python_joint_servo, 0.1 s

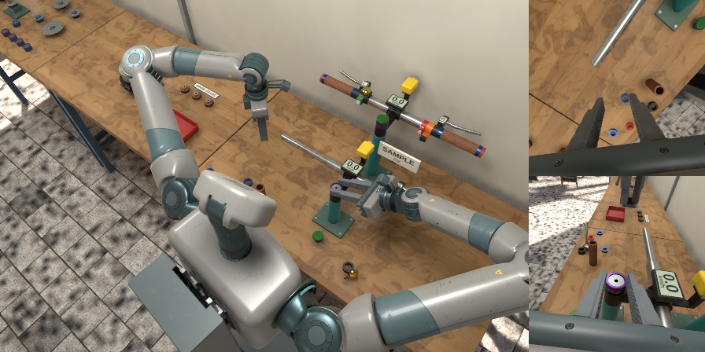R joints 115 36 -128 127 2 13 -96, 452 39 220, -11 87 -48, 99 12 0, 35. L joints 132 66 -115 129 -69 91 22, 430 345 258, 0 0 -100, -61 -79 0, 44. Torso joints 711. Base. Camera -108 -372 1279, 34 47 -82, 73 -68 -9
right.servo_j([2.010, 0.636, -2.233, 2.210, 0.043, 0.224, -1.670])
right.gripper.move(0.035)
left.servo_j([2.307, 1.155, -2.003, 2.257, -1.201, 1.586, 0.384])
left.gripper.move(0.044)
torso.move(0.711)
base.move(0.000, 0.000, 0.000)

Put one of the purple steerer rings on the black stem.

right.servo_j([1.935, 0.681, -2.181, 2.212, 0.034, 0.219, -1.705])
right.gripper.move(0.025)
left.servo_j([2.308, 1.158, -2.003, 2.258, -1.202, 1.587, 0.383])
